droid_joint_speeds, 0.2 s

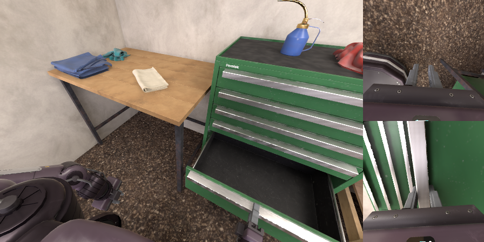R joints 6 31 -85 97 84 -6 -66, 421 -117 542, 100 -3 1, 1 0 -100, 24. L joints 77 117 -128 130 -32 -24 7, 205 404 481, 20 0 -98, 96 20 19, 22. Torso joints 430. Base. Head 29 41. Camera 126 42 1149, 66 36 -66, 48 -88 0

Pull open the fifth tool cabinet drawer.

[-0.09, 0.01, 0.03, 0.00, 0.00, 0.14, 0.00, 1.00, 0.00, 0.00, 0.00, 0.00, 0.00, 0.00, 0.00, 0.80, 0.000, 0.000, 0.000, 0.00, 0.00, 0.00]
